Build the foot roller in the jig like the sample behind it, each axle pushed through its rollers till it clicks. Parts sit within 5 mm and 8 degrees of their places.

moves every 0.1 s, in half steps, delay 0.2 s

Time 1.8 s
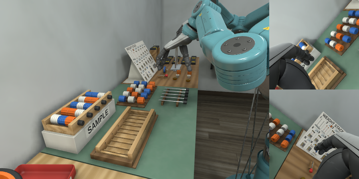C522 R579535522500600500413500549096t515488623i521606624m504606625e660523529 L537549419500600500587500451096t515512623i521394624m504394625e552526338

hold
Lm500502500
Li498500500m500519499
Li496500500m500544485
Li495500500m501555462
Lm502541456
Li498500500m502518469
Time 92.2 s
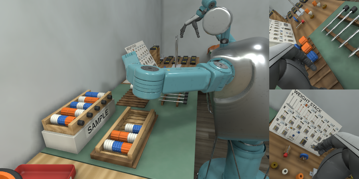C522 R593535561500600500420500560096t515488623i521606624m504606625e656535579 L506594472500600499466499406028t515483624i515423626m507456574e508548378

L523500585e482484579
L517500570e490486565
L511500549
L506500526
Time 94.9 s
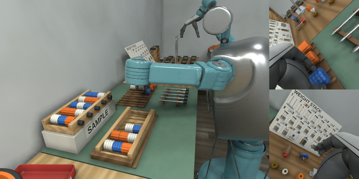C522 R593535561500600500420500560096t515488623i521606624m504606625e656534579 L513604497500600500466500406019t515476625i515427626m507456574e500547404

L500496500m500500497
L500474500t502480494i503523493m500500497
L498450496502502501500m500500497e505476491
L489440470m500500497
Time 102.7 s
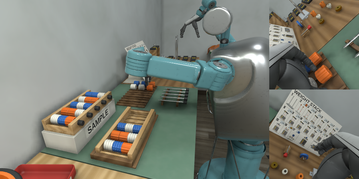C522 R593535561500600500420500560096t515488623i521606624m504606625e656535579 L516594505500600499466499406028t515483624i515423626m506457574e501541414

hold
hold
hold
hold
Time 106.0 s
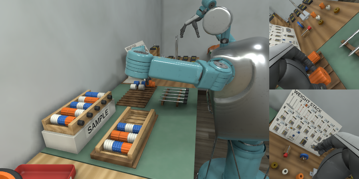C522 R593535561500600500420500560096t515488623i521606624m504606625e656535579 L515591496500600500467500406016t515474624i515429625m506456567e501540406

L479502388
L479502388
L481500389m500499499
L479500388
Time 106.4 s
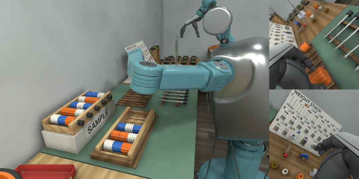C522 R593535561500600500420500560096t515488623i521606624m504606625e656535579 L511591472499600501467500406016t515474624i515429625m506456564e506545382

L479502388
L479502388
L479500388
L478500390
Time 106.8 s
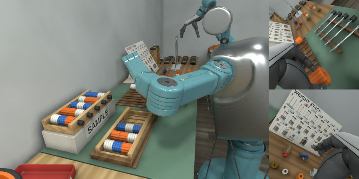C522 R593535561500600500420500560096t515488623i521606624m504606625e656535579 L507591448499600501467500406016t515474624i515429625m506455563e518553362

L478502390e560536457
L480502391e555536466
L483508409e541528477
L486510433e530516483
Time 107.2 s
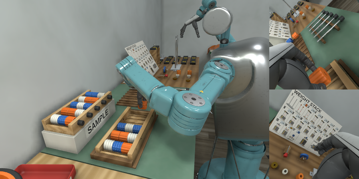C522 R593535561500600500420500560096t515488623i521606624m504606625e656535579 L503591427499600501467500406016t515474624i515429625m506455563e531561350

L491510464e512508495
hold
hold
hold
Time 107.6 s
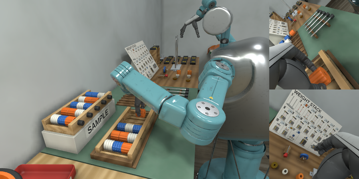C522 R593535561500600500420500560096t515488623i521606624m504606625e656535579 L500593412500600500467500406016t515474624i515429625m506455563e538566346

L498512499
L500526497
L500538497
L500540500
L500532500
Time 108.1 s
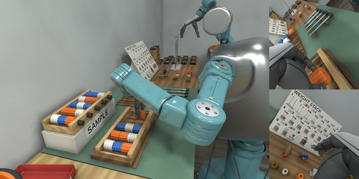C522 R593535561500600500420500560096t515488623i521606624m504606625e656535579 L500595412500600500467500406016t515474624i515429625m506455563e539566345

L503522500
L504512498
L505508497
L504506498
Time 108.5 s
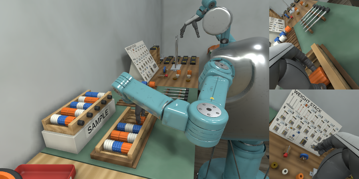C522 R593535561500600500420500560096t515488623i521606624m504606625e656535579 L500602412500600500467500406016t515474624i515429625m506455563e541566345

L503502500
hold
hold
Lt502490498i501510498
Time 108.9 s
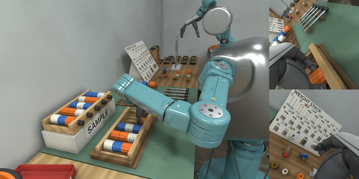C522 R593535561500600500420500560096t515488623i521606624m504606625e656535579 L501603412500600500467500406016t515474624i515429625m506455563e542567344

Lt501500500i501500500
Lt500501500i500499500
Lt500501500i500499500
Lt500502500i500499500
Lt500502500i500498500
Lt500507500i500495500m500501504
Lm500500506
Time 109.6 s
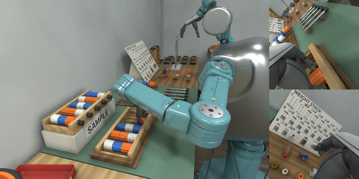C522 R593535561500600500420500560096t515488623i521606624m504606625e656535579 L501604412500600500467500406021t515477624i515426625m506455563e542567344

Lm500500506
Li500501500m500500506
L500488500m500501505
L500466500t500502500i500501500
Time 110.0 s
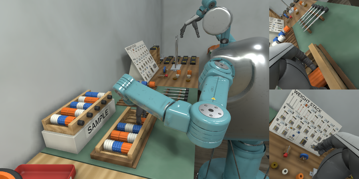C522 R593535561500600500420500560096t515488623i521606624m504606625e656535579 L501604412500600500467500406028t515482624i515422625m506456569e542567344

L503454518m500500502
L509456552
L515470581
L520486601
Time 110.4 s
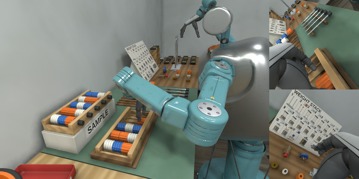C522 R593534561500600500420500560096t515488623i521606624m504606625e656535579 L502596415500600500467500406028t515483624i515423625m506457574e540566345

L522498607
L522500607
L522500607
L522500607e436462566
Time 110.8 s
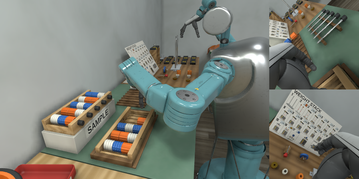C522 R593535561500600500420500560096t515488623i521606624m504606625e656535579 L505594433500600499467499406029t515483624i515423625m506456574e528559352

L520502609e438458576
L520500609e444458581
L520502609e449462591
L520500609e455466596
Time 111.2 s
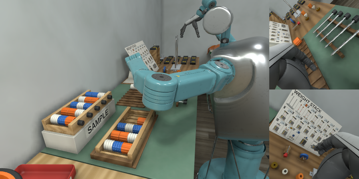C522 R593534561500600500420500560096t515488623i521606624m504606625e656534579 L510593457500600499466499406029t515483624i515423625m506456574e515551366

L522500607e463468602
L519502608
L519500608
L520500609
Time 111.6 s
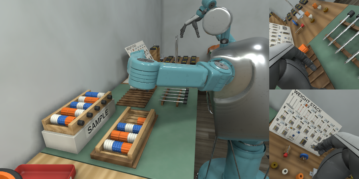C522 R593535561500600500420500560096t515488623i521606624m504606625e656535579 L515594483500600499466499406029t515483624i515423625m506456574e505543387

L520500609e496480610
L520500609
L518500602
L516502590
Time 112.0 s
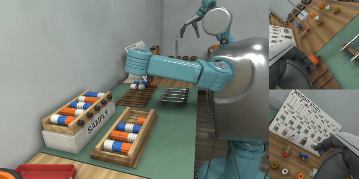C522 R593535561500600500420500560096t515488623i521606624m504606625e656535579 L520594506500600499466499406029t515483624i515423625m506456574e501539411

L510500572
L507500551e514496549
L505500531e509496526
hold
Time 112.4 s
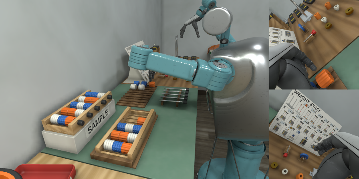C522 R593535561500600500420500560096t515488623i521606624m504606625e656535579 L523594524500600499466499406029t515483624i515423625m506456574e504539430

hold
hold
L500498500
L499510502
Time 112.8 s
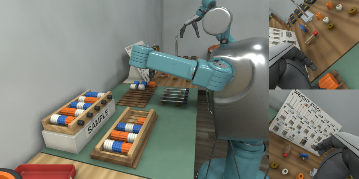C522 R593535561500600500420500560096t515488623i521606624m504606625e656535579 L523594527500600500467500406029t515483624i515423625m506456574e505539434

L499530502500502500500
L499544502
L500546500
L500534500
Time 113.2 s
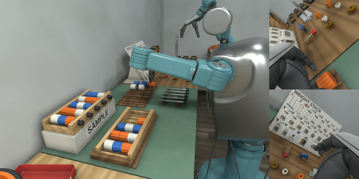C522 R593535561500600500420500560096t515488623i521606624m504606625e656535579 L523597527500600500466500406029t515483624i515423625m506456574e505541434

hold
hold
hold
Lt500495500i500505500
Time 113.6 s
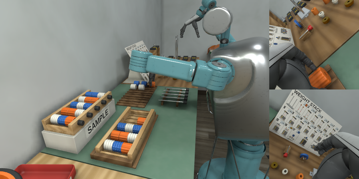C522 R593535561500600500420500560096t515488623i521606624m504606625e656535579 L523603527500600500466500406029t515483624i515423625m506456574e504544435

hold
Li500505500
Lt500496500i500505500
Li500505500
Lt500497500i500500499
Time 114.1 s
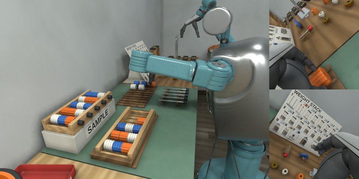C522 R593535561500600500420500560096t515488623i521606624m504606625e656535579 L523603527500600500466500406022t515479624i515428625m506456574e504544435

Lt500497500i500499500
Lt500501500i500501500
Lt501494499i501509499m500500499
Lt501486497i502517496m500500497
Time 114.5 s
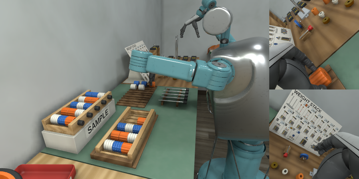C522 R593535561500600500420500560096t515488623i521606624m504606625e656535579 L523603527500600500466500406019t515477624i515428625m506456574e504544435

Lt502480495i503522494
Lm500500497
L498488499t501480495i502521494m500500497
L498464499m500500497e504478498
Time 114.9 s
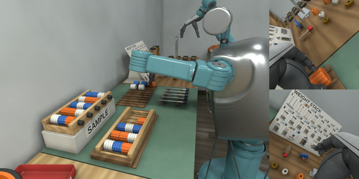C522 R593535561500600500420500560096t515488623i521606624m504606625e656535579 L523603527500600500466500406016t515475624i516431625m506456571e504544435

L496446486m500500497e503466481
L490442460t502480494m500500497
L482456432
L474478413m500500497
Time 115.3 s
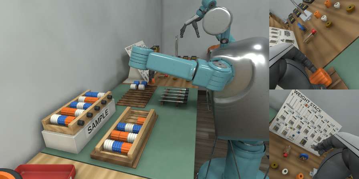C522 R593535561500600500420500560096t515488623i521606624m504606625e656535579 L523595525500600500466500406016t515475624i515431625m506456567e504540433

L472494403
L470500399e494506398
L472502397m500499498
L472500397
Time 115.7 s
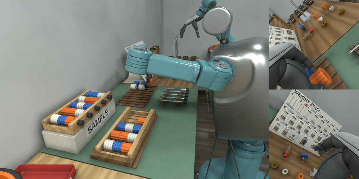C522 R593535561500600500420500560096t515488623i521606624m504606625e656535579 L517591506500600500466500406016t515475624i514431625m506456564e502539415

L470500399
L472500400
L472500400e527522410
L470502399e533522415
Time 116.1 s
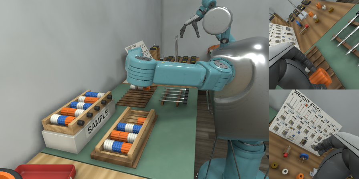C522 R593535561500600500420500560096t515488623i521606624m504606625e656535579 L512591486500600501466500406016t515475624i514431625m506455563e503543393

L470500399e539526417
L470500399e542528423
L470500399
L469500400
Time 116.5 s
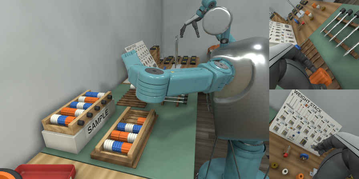C522 R593534561500600500420500560096t515488623i521606624m504606625e656535579 L505591461500600501466500406016t515475624i514431625m506455563e510549373

L469498400
L470500399
L472500400
L472500400
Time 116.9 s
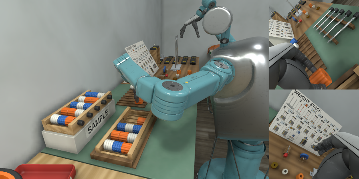C522 R593535561500600500420500560096t515488623i521606624m504606625e656535579 L499591439500600501466500406016t515475624i514431625m506455563e521555359

L473504411
L477510431
L485510456t501480494e515512492
Le506508500
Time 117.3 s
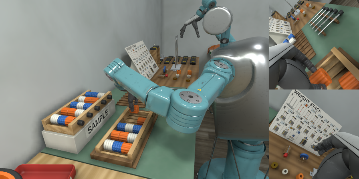C522 R593535561500600500420500560096t515488623i521606624m504606625e656535579 L493592419500600500466500406016t515475624i514431625m506455563e530560351

hold
hold
L500502500
L500512500
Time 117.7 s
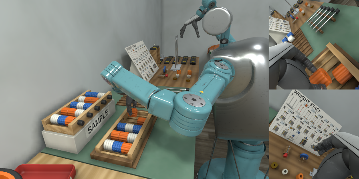C522 R593534561500600500420500560096t515488623i521606624m504606625e656535579 L492592416500600500466500406016t515475624i514431625m506455563e532561349

L503528500
L504538501
L503542500
L503534500
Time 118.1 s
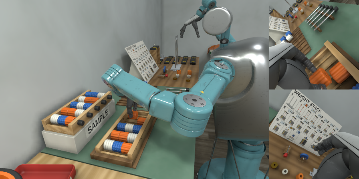C522 R593535561500600500420500560096t515488623i521606624m504606625e656535579 L492597416500600500466500406016t515475624i514431625m506455563e532562349

L507522498
L507510498
L504504498
hold
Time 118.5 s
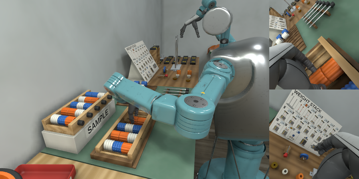C522 R593535561500600500420500560096t515488623i521606624m504606625e656535579 L493603415500600500466500406016t515475624i514431625m506455563e534562348

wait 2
Lt501490498i502511498
Lt501500500i500501500
Lt500501500i500499500
Lt500501500i500499500
Lt500502500i500498500
Lt500502500i500498500
Lt501507500i501494500m500501504
Lt501506500i501495500m500501506
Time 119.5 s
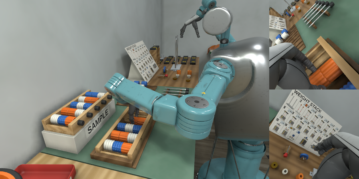C522 R593535561500600500420500560096t515488623i521606624m504606625e656535579 L494603415500600500466500406020t514477624i514428626m506455563e535563348

Lt501504500m500499507
Lm500500506
L500488500m500500505
L500466500m500501504
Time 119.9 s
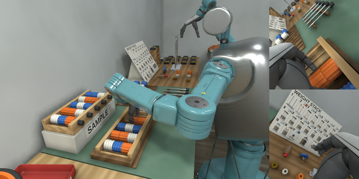C522 R593535561500600500420500560096t515488623i521606624m504606625e656535579 L494603415500600500466500406028t515483624i515423626m506456567e535563348

L500456518
L504458551
L509470579
L511488596
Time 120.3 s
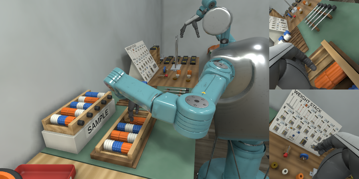C522 R593534561500600500420500560096t515488623i521606624m504606625e656535579 L494597417500600500466500406029t515483624i515423626m506457574e533562349

L511498604
L513500605
L513500605e448468558
L511502604e449464564
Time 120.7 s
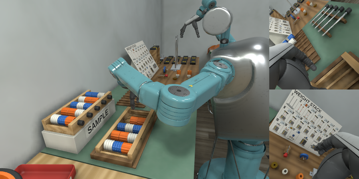C522 R593535561500600500420500560096t515488623i521606624m504606625e656535579 L495594433500600499466499406029t515483624i515423626m506457574e523557357

L511500604e452466572
L510502606e455472577
L512500607e459472586
L513500605
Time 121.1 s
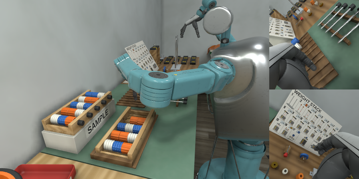C522 R593535561500600500420500560096t515488623i521606624m504606625e656535579 L498594459500600499466499406029t515483624i515423626m506457574e511550371

L510500606
L511500604
L511500604e484484596
L511500604501498498500e491484597
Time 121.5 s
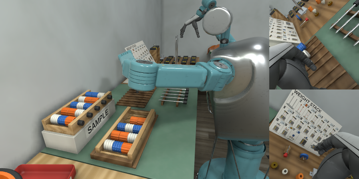C522 R593535561500600500420500560096t515488623i521606624m504606625e656535579 L501594482500600499466499406029t515483624i515423626m506457574e503545391

L511502598
L509502589
L507500572
L507500551
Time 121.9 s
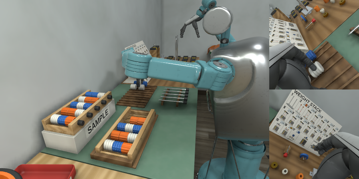C522 R593535561500600500420500560096t515488623i521606624m504606625e656535579 L503594504501600499466500406029t515483624i515423626m506457574e501542412

L504500529
L501500511
L499500502
hold
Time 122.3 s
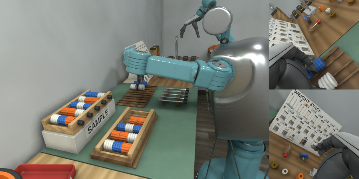C522 R593535561500600500420500560096t515488623i521606624m504606625e656535579 L505594516501600499466500406029t515483624i515423626m506457574e502543424

hold
hold
L501522498500500503500
L503542500e498508499
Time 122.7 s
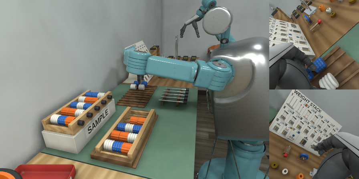C522 R593535561500600500420500560096t515488623i521606624m504606625e656535579 L505594516501600500466500406029t515483624i515423626m506457574e502543424

L503546500
L500538500
L500524500
hold
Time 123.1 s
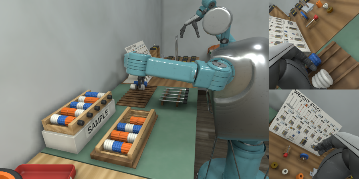C522 R593535561500600500420500560096t515488623i521606624m504606625e656535579 L505602516500600500466500406029t515483624i515423626m506457574e501544424

L500500500
hold
Lt500497500i500503500
Lt500495500i500505500
Lt500495500i500506500
Lt500496500i500506500
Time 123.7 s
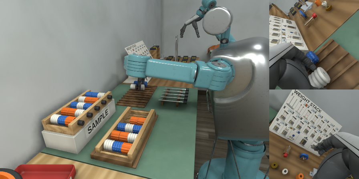C522 R593535561500600500420500560096t515488623i521606624m504606625e656535579 L505604516500600500466500406028t515483624i515423626m506457574e501546424

Lt500496500i500501500
Lt500496500
Lt500496500
Lt500496500
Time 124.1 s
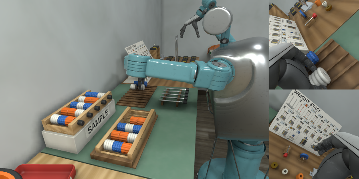C522 R593535561500600500420500560096t515488623i521606624m504606625e656535579 L505604516500600500466500406020t515477624i515428626m506457574e501546424

Lt501494498i501510498
Lt501487497i502518496m500500497
L500496500t502481494i503524493
L500472500i503522494m500500497
L500448494t502479494m500500497
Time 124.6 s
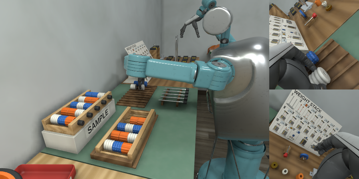C522 R593535561500600500420500560096t515488623i521606624m504606625e656535579 L505604516500600500466500406017t515474624i515428625m506457573e501546424

L495440469502500501500m500500497
L488448437i502521494m500500497e499474436
L481468411500500503500e500484411
L477488397502500504500m500500497e502500399
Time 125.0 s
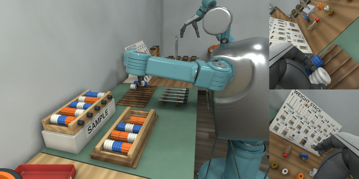C522 R593535561500600500420500560096t515488623i521606624m504606625e656535579 L505595514499600500466500406016t515474624i516430625m506456569e501543421

L477500391e507510396
L478502390500502503500
L478498390500502506500m500499498
L478498390
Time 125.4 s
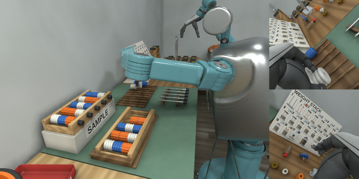C522 R593535561500600500420500560096t515488623i521606624m504606625e656535579 L500591492497600502467500406016t515474624i516430625m506456566e502542400

L478500390500500503500
L477500391500500503500
L477500391499500504500
L478500390499500504500
